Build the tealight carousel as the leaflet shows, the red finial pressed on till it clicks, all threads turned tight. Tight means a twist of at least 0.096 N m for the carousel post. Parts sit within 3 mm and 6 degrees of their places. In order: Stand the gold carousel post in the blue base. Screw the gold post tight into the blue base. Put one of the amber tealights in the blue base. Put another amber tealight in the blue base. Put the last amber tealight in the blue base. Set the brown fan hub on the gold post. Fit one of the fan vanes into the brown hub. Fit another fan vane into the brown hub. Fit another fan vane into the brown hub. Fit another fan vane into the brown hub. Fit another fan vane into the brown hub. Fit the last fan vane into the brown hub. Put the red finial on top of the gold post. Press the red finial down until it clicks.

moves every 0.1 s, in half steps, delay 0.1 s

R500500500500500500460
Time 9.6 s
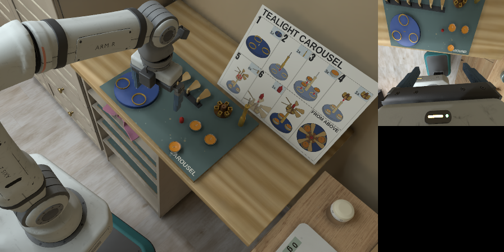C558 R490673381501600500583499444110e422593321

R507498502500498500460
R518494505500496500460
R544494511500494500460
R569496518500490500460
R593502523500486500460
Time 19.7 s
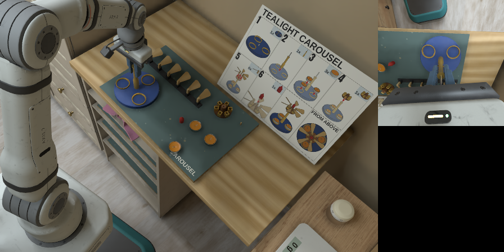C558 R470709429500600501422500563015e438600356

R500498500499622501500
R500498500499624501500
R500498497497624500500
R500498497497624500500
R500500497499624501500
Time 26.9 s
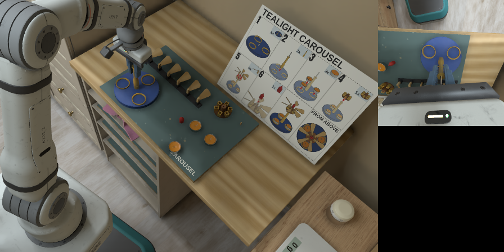C558 R469709429500600500436500577015e438600356

R500500500500624500500
R500500500500624500500
R500500500500624500500
R500500500500624500500
R499500499499624501500
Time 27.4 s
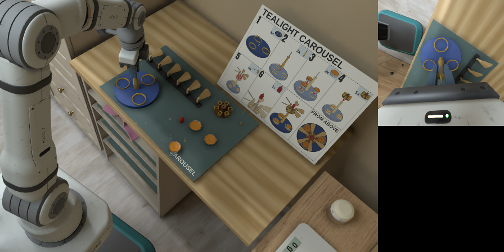C558 R469709429500600500529500596015e438600356

R499500499499624501500
R499500499499624501500
R499500499499624501500
R499500499499626501500
R499500499499626501500
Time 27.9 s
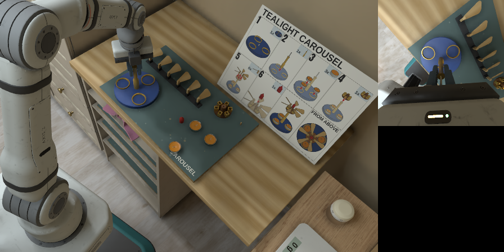C558 R469709429500600500599500516015e438600356

R499500499499624501500
R499500499499624501500
R499500499500624500500
R499500499500624500500
R499500499500624500500
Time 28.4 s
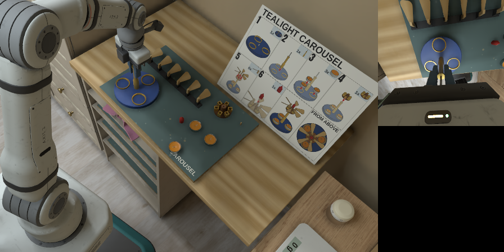C558 R470709429500600500548500412015e438600356

R499500499499624501500
R499500499499624501500
R499500499499626501500
R499500499499626499500
R499500499497624500500
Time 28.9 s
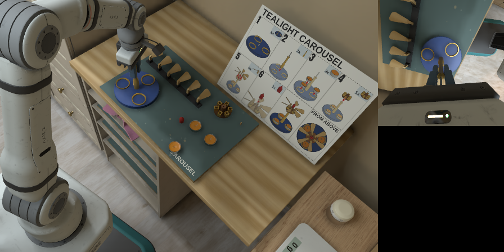C558 R470709429500600500451500413015e438600356

R499500499499624501500
R497500500500624500500
R497500500500616500500
R500500500500574500500
R500500500500530500500
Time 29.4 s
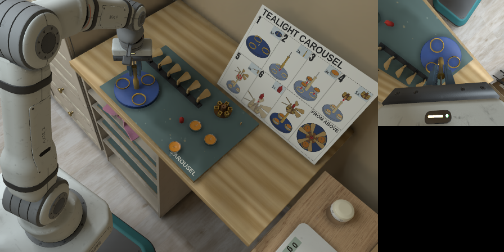C558 R469709428500600500401500511015e438600356

hold
hold
R500500500500500500510
R500500500500500500509
hold
hold
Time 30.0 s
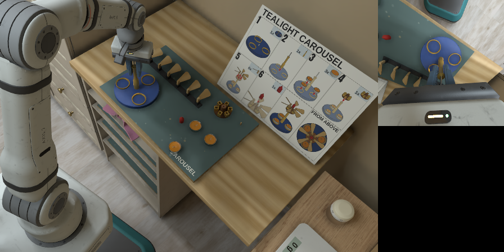C558 R469709428500600500401500517015e438600356

R500500500500492500500
R500498500500450500500
R500498500500404500500
R500500500500380500500
R499500499500376500500
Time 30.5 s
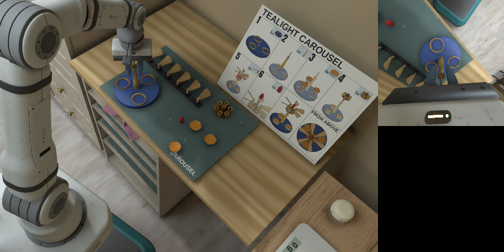C558 R469709429500600500404500472024e438600356

R500500500500376500500
R500500500501376501500
R500500500501376501500
R500500500500376500500
R500498500500376500500
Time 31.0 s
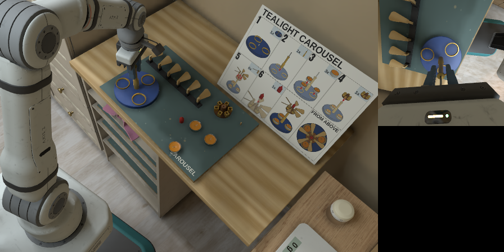C558 R469709429500600500472500404024e438600356

R500500500500376500500
R500500500500376500500
R499500499501376499500
R500500500501376501500
R500498500500376500500
